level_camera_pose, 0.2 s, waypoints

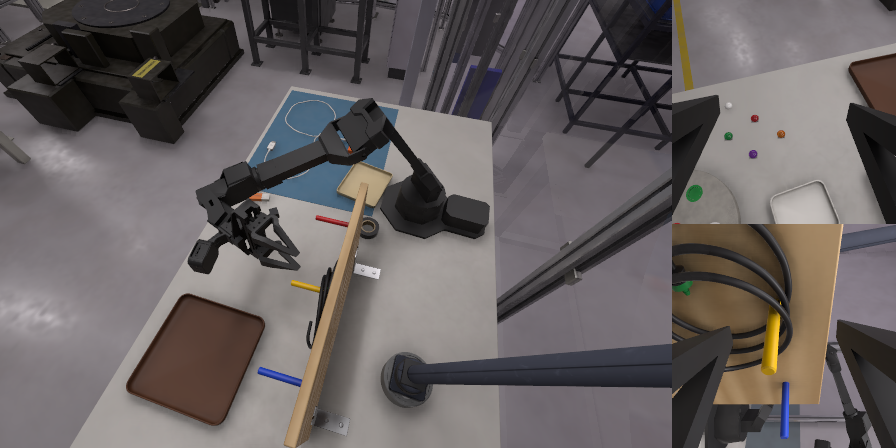R -66 471 239, 81 6 -59, 5 -100 -3, 54. L -246 399 -281, -66 57 49, 59 -1 81, 66. Camera 723, 2 83 55, 100 -2 0
R484618310581506441505400497054 L438600180434557549559499581066

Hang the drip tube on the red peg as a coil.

R484620309583503445504400501054
